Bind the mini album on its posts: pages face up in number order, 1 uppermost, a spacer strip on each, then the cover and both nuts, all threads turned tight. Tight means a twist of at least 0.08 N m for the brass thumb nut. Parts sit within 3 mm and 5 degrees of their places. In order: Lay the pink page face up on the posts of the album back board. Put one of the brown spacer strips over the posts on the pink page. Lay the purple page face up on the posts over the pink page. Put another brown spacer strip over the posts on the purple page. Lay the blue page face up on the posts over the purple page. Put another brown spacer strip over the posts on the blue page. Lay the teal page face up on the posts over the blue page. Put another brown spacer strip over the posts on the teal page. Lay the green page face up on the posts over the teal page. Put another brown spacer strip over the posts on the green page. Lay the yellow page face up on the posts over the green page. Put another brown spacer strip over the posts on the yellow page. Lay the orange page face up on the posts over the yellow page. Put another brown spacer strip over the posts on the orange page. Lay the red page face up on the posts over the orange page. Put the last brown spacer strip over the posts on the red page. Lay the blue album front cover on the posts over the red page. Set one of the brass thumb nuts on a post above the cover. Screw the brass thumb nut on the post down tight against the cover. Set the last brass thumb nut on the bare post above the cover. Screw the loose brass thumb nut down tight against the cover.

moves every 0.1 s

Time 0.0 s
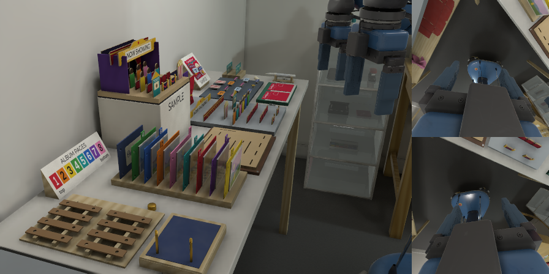C524 R587578523500600500479500598094e661544538 L574563422500600500479500598094e650529431

hold
B501501499
B503503497
B506506493
B509510489
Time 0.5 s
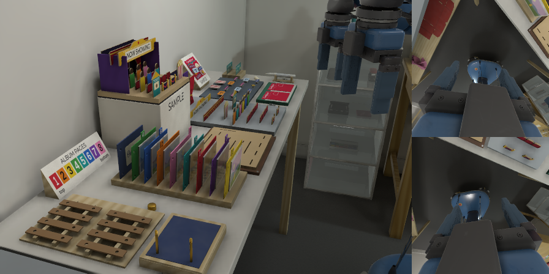C524 R586578523500600500481500598094e661544537 L572563423500600500480500598094e648529430

B512514486
L499501498 B515516484
B518519480
B520521477
B522524474
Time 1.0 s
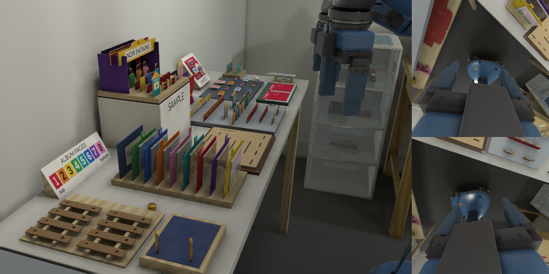C524 R581578520500600500488500599094e657544530 L559563421500600500488500599094e637529423

B525526472
B527528469
B529530467
B531532465
B533534463
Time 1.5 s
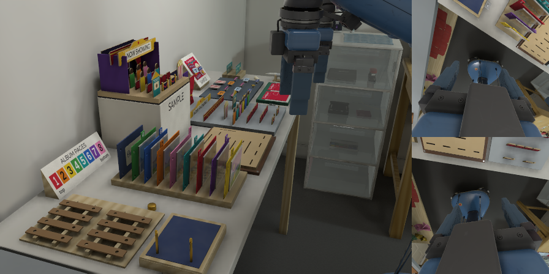C524 R573578516500600500501500600094e650544517 L539563421500600500501500600094e616529414

B534535462
B535536460
B535537459
B536538459
B537538459
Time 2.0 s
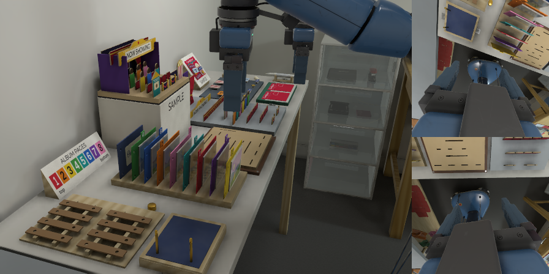C524 R562578514500600500516500599094e638544503 L513563425500600500516500599094e589529406

B537538458
B537538458
B537538458
B536537459
B535536460
